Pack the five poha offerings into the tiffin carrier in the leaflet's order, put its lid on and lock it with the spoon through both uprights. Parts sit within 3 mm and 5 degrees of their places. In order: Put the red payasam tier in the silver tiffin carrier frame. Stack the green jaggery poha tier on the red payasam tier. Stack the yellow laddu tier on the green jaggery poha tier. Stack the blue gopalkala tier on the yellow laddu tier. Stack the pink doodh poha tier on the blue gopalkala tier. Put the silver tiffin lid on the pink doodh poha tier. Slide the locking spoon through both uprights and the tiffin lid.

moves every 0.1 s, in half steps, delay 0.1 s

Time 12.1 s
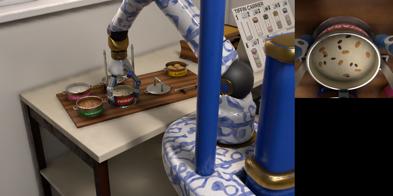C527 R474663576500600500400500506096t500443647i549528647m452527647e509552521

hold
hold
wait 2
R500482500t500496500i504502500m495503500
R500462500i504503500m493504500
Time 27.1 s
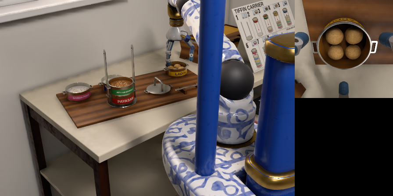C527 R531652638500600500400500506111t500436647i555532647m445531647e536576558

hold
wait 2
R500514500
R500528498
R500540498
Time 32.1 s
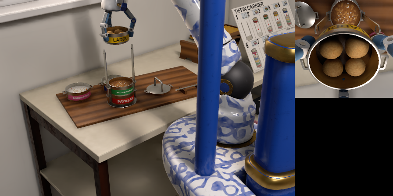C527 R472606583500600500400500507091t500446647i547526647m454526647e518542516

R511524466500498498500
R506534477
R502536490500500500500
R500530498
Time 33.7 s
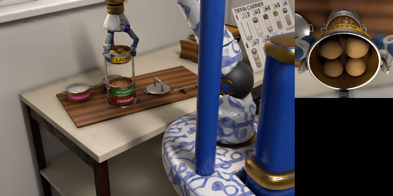C527 R474625576500600501400500506091t500446647i547526647m454526647e519540512

R502578500
R502572500e477518509
R502558500
R500538498
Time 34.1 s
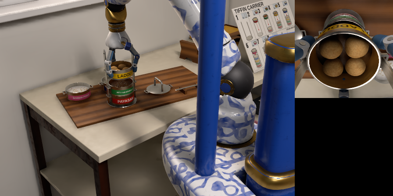C527 R474640576501600500400501506091t500446647i547526647m454526647e515544514

R500526498
R500518500
R500510500i482491498
hold
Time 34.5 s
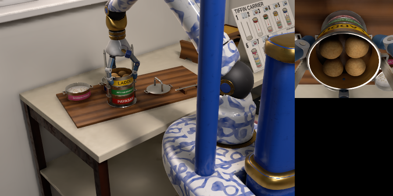C527 R474645576500600500400500506091t500446647i547526647m454526647e514545515

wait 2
R500500500t500509500i487493499m512493499
Rt500503500i495498500m504498500
Rt500499500i501500500m499500500
Rt500499500i501501500m499501500
Rt500498500i501501500m499501500
Rt500498500i502501500m498501500
Rt500496500i504502500m496502500
Ri503502500
Ri501502500
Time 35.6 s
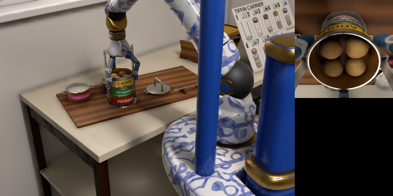C527 R474645576500600501400500506100t500442647i551528647m450529647e514545515

Ri500501500
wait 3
R500480500t500496500i504502500m496503500
R500458500
R502430500i503502500
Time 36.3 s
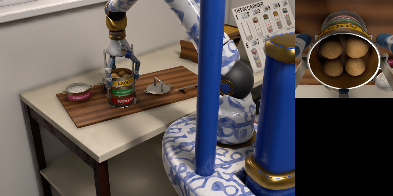C527 R474642576500600501400500506107t500438647i553531647m447531647e515544514

R500406500
R500392500t500499500
R500390502
R498402510
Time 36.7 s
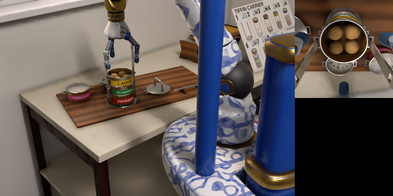C527 R474625576500600501400500506111t500436647i555532647m445532647e519540512

R494420515498502500500
R493452519498514500500
R493480519500528500500
R493498519500548500500
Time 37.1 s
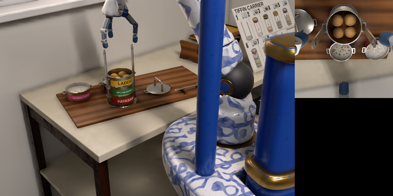C527 R473608579500600500401500513112t500436647i555532647m445532647e520540513

R492506523500566500500
R491516527500576500500e468524513
R488526530500580500500
R487536534500580500500
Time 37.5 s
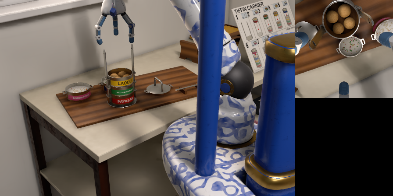C527 R471610584500600500418500558112t500436647i555532647m445532647e514545516

R488542538500580500500
R488546538500580500500
R486546538502580500500
R489546536502580500500
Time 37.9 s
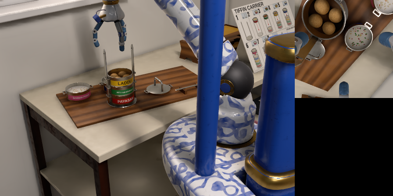C527 R468619592501600500464501593112t500436647i555532647m445532647e507554522

R490544532501580502500
R491540529501580502500
R492536523502578500500
R493532519500570500500
